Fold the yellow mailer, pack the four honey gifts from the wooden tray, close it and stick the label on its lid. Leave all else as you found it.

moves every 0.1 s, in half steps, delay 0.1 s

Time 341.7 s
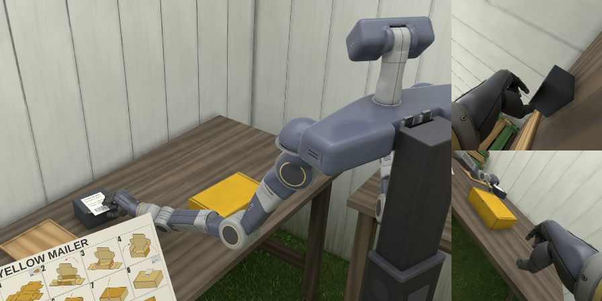C530 R592738640454588510414453519032t515514624i515579626m506544574r490540566l478539559e632734563 L400756594417553515540577450014t515474625i515433625m506456574r490460566l479460559e511724526

L492500501
hold
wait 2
Rt500503500i500497499 Lt500493500i500505500
Rt500515499i501485498m500500498r500500498l501500499
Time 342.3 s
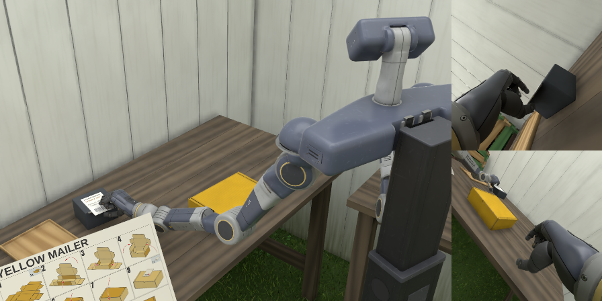C530 R592738640454588510414453519032t515514624i515579626m506544574r490540566l478539559e632734563 L398756595417553515540577450014t515474625i515433625m506456574r490460566l479460559e508721528

Rt500504500i500496500m499500500r499500500l501500500 Li500505500
Rt501515498i501486498m500500498r500500498l500500499 Lt500495500i501505500
Rt499495501i499505501m500500501r500500501l500500501 Lt500495500i501505500
Rt499494501 Lt500495500i501505500
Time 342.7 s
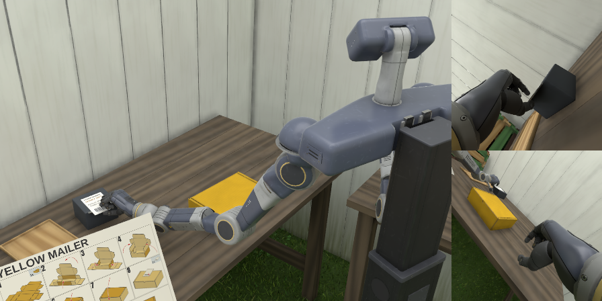C530 R592738640454588510414453519017t516524624i516569625m506543573r490540565l479539559e632734563 L399756595417553515540577450004t515467625i516439626m506456574r490460566l479460559e508721528

Rm500500502 Lt499495500i500505500
Lt499495500i500505500
hold
Lt501495498i501505498m500500499r500500499
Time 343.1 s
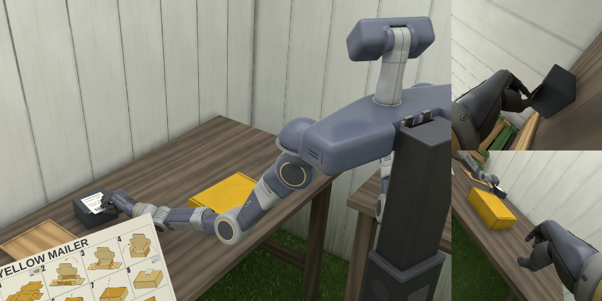C530 R592738640454588510414453519025t515519625i515575626m506543574r490540566l479539560e632734563 L399756595417553515540577450000t515461625i516444626m506456574r490460566l479460559e508721528

Lt502491496i502509496m500500497r500500497l500500498
Lt502489496i502512495
L502492500m500500497r500500497l500500497
L502482502500502500500t501491497m500500497r500500497
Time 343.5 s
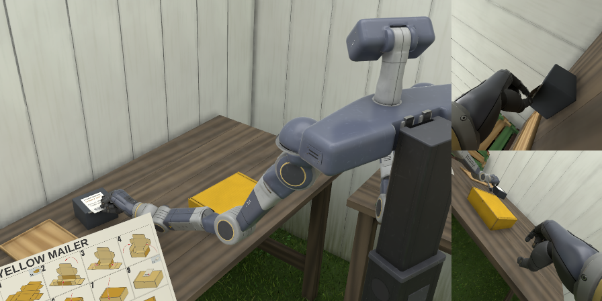C530 R592738640454588510414453519026t514518625i515575626m506543574r490540566l479539560e632734563 L398756595417553515540577450000t515459624i516445626m506456572r490460564l479460558e508721528

L502464504m500500497r500500497l501499498
L500444504t501492497i502512496m500500497r500500497l501499498
L500424504m500500497r500500497l500499498
L500410502t501493498i501508497m500500497l500500498
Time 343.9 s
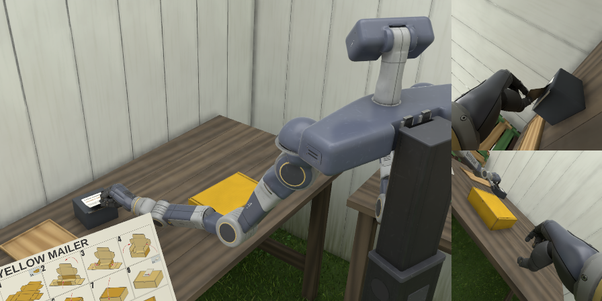C530 R592738640454588510414453519026t514518625i515575626m506543574r490540566l479539560e632734563 L398749596417553516539577449000t515457624i516447625m506456568r490460560l479460555e510722527

L508412497t501496499i501504499m500500497r500499498l500500498
L521422489t501497499i500503499
L549446493m500499500r499498500l500499500
L586476507504498502500m500500501l500500501
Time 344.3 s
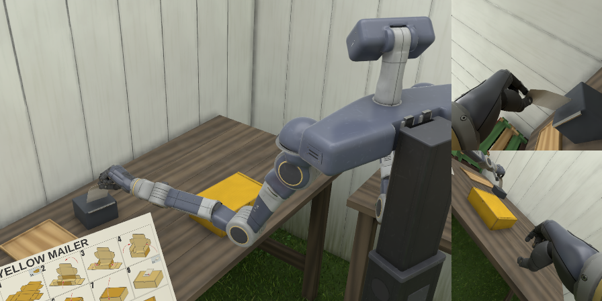C530 R592738640454588510414453519026t514518625i515575626m506543574r490540566l479539560e632734563 L400731596417553516539577449000t515458624i516447625m506456565r490460558l479459552e518725532

R478498499502494498500 L607498517506494504500i501504498m500500502r500499501
R432496496504482492500 L613502519506494506500t502495498i501505498m500500501
R400494492507474486500 L611504519504494504500t502494498i501507498m500500499r500499499
R392494491509474485500 L609506519504494504500t502493497i501508497m500500498l500499499
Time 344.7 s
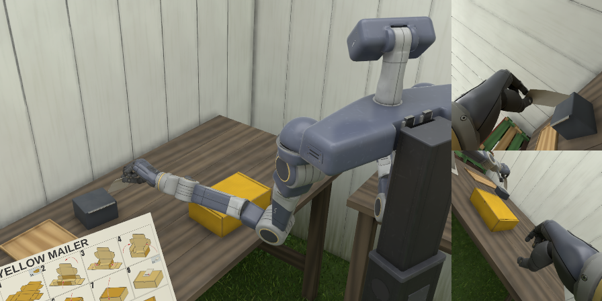C530 R585738640456589509412455513026t514518625i515575626m506543574r490540566l479539560e630734566 L421728599415550516538579452000t515458624i517447625m506456566r490458559l478459553e540729537

R392494491509474487500 L611504521506496504500t502492497i502509496m500500498r500499498l500499498
R392494491509474487500 L611502521506496502500t502490497i502509496m500499498
R394492491509474487500 L613504521506494502500
R394494491509472487500 L615506521506494504500
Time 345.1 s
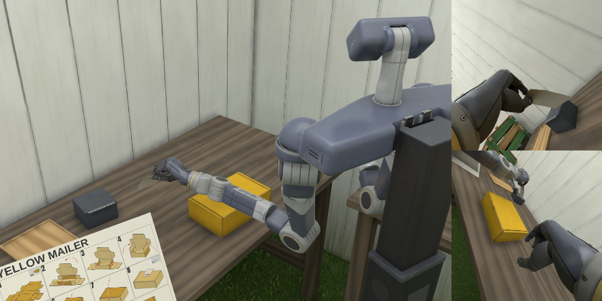C530 R561737638465593506406466492026t514518625i515575626m506543574r490540566l479539560e621732575 L445728604413547516536582456000t515458623i517447625m506455564r490457557l478458551e556731530

R394494491509472487500 L613506521506496504500t502491497i501510496r499500499
R394494489509474487500 L613508521504496502500
R394494489509474487500 L613510521504496502500
R394494491509474487500e429446540 L615512523504496502500
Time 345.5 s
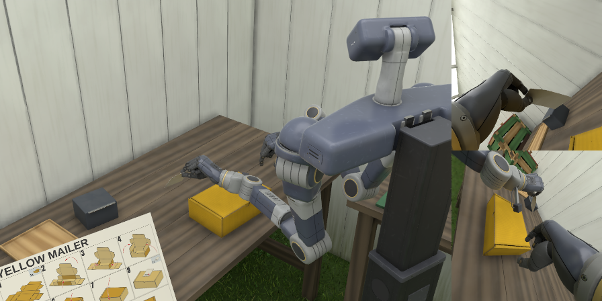C530 R538736636474596506407477470026t514518625i515575626m506543574r490540566l479539560e608725585 L470729609411543515535585460000t515457624i517447625m506455563r490457556l478458551e561732520

R394492491509474487500 L615512523504496502500
R392494489507474486500 L615512523506496502500
R402494492507476488500 L607510521506496502500
R418494493506480492500 L591508518504496502500
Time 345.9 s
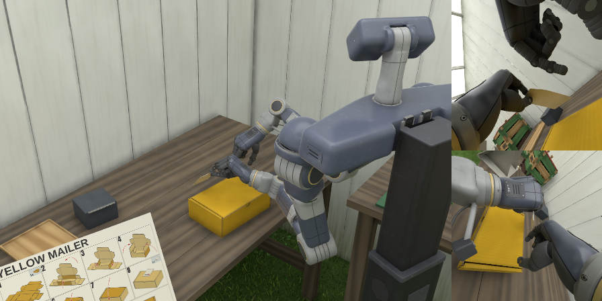C530 R514736634485599507414490451026t514518625i515575626m506543574r490540566l479539560e593711594 L494732614410541514533587464000t515457624i517447625m506455563r489457556l478458551e565731519

R428496493506482494500 L579508515502496502500
R444496494504486494500 L563504510t502493497i501508497
R468496496502492496500 L538502506502498500500t502497499i501505499
R488498497 L516500501t502498499i501504499m500501501r500500501
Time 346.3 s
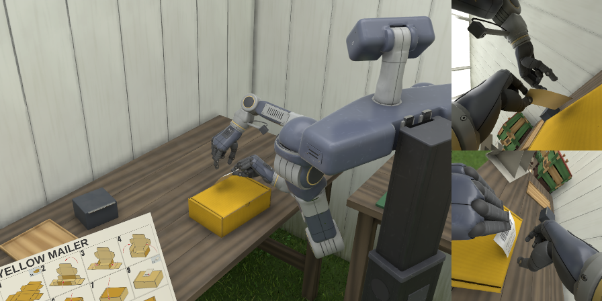C530 R500735633490599509421497439026t515518625i515575626m506543574r490540566l479539560e581692601 L510733617409539513533588466000t515457624i517447625m506455563r489457556l478458551e571729523

L506500500m500501502r500500502l501501501
R502500496500500502500 Lt501497499i500503499m500501502r500501502l501501502
Lt501496499m500500502r500501502
hold
